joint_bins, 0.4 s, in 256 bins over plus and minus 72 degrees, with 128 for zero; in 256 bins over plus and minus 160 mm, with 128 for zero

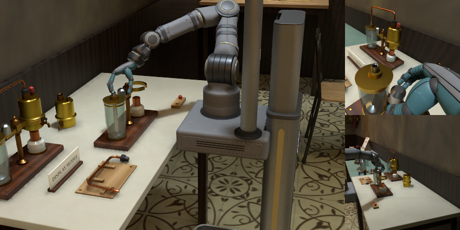R joints 92 57 101 135 -42 29 23, 397 104 168, -17 51 -84, 95 31 -1, 40, tips 13 13 104, 20 65 105, 5 66 106. Torso joints 519. Base. Camera -230 1491 733, 28 -87 -40, -96 -29 -3

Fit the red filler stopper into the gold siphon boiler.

129 129 130 127 129 131 127 126 128 128 128 128 128 128 128 128 128 128 128 128 128
